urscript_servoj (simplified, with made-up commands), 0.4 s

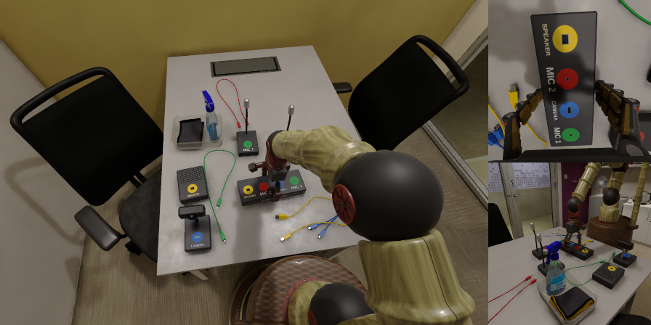R joints -15 -20 79 81 0 40 90, 452 110 30, 0 0 -100, 97 26 0, 106. Torso joints 128. Base. Head 3 58. Camera 44 196 855, 53 3 -85, 5 -100 0
servoj([-0.2556, -0.3559, 1.3816, 1.4181, -0.0040, 0.6928, 1.5673])
rq_move(51)
set_torso([0.128])
set_base([0.000, 0.000, 0.0000])
set_head([0.0538, 1.0132])

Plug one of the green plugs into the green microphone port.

servoj([-0.2576, -0.3555, 1.3822, 1.4199, -0.0053, 0.6943, 1.5699])
rq_move(28)
set_head([0.0513, 1.0132])
